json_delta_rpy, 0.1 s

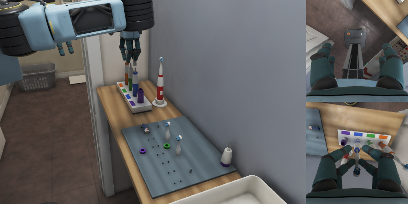R 519 -189 212, -1 -2 -100, 47 88 -2, 23, tips 19 -19 131, 19 19 131, -19 10 129, -19 -11 129. L 283 -35 278, 0 0 -100, 0 -100 0, 112, tips 19 66 131, 19 -66 131, -19 -66 131, -19 66 131. Base. Camera -175 -763 494, 73 48 -48, 56 -83 2

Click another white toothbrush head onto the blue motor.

{"right": {"position": {"x": -0.3, "y": -0.4, "z": -2.4}}}
